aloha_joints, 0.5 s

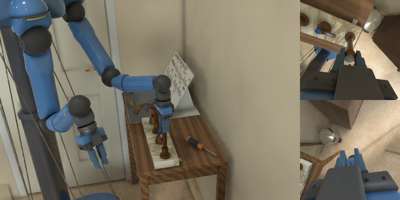R joints 40 -10 139 0 -107 0, 330 -426 271, 29 -24 -93, -64 -77 0, 24. L joints -33 31 74 0 -105 59, 530 -77 200, 0 0 -100, 44 -90 0, 29. Torso joints 824. Base. Camera 654 -1325 1009, -13 88 -47, 99 12 -6
[-0.576, 0.545, 1.290, 0.003, -1.832, 1.034, 0.31, 0.698, -0.173, 2.434, 0.000, -1.874, -0.002, 0.25, 0.824, 0.000, 0.000, 0.000]

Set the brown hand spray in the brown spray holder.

[-0.576, 0.543, 1.261, 0.003, -1.801, 1.035, 0.41, 0.698, -0.172, 2.433, -0.001, -1.874, -0.002, 0.25, 0.823, 0.000, 0.000, 0.000]
